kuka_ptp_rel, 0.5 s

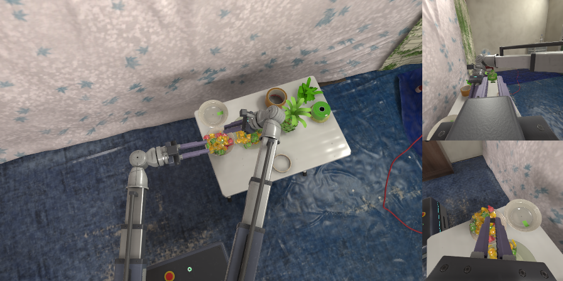R joints 33 139 139 45 -98 90, 681 -386 136, 27 67 -69, 88 -46 -10, 11. L joints -19 85 105 90 -77 -90, 582 -258 301, -11 -99 0, -99 11 0, 20. Torso joints 312. Camera 209 -150 1457, 32 -11 -94, -32 -95 0

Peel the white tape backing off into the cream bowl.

R: PTP_REL {A1 -12.04, A2 36.0, A3 35.9, A4 -29.13, A5 5.27, A6 0.05}
R: GRIP(8.9)
L: PTP_REL {A1 4.97, A2 -37.1, A3 -37.5, A4 0.05, A5 8.71, A6 -0.17}
L: GRIP(14.5)
